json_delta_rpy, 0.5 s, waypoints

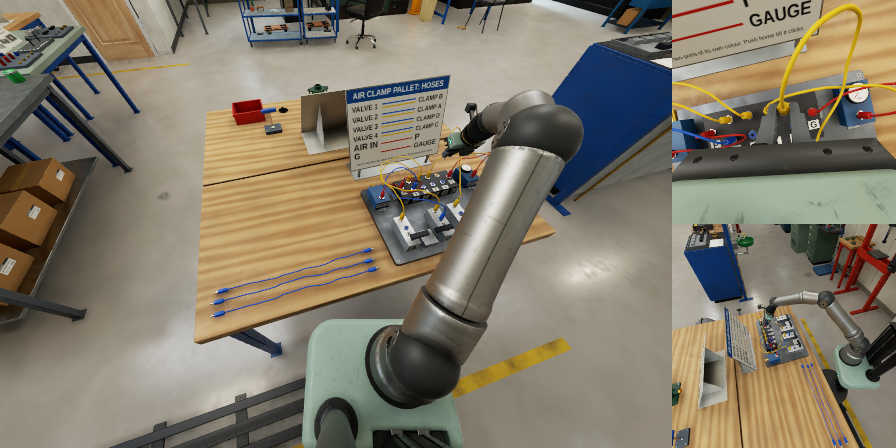R 701 -266 181, 47 7 -88, 16 -99 0, 14. Base. Head 0 55. Camera 5 150 714, 58 0 -82, 0 -100 0

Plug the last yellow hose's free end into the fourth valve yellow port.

{"arm": {"position": {"x": 6.9, "y": -8.1, "z": -69.9}, "rotation": {"roll": 1.4, "pitch": -7.2, "yaw": 7.8}, "grip": 0.00}, "base": {"forward": 0.0, "left": 0.1, "turn_left": 0.0}}
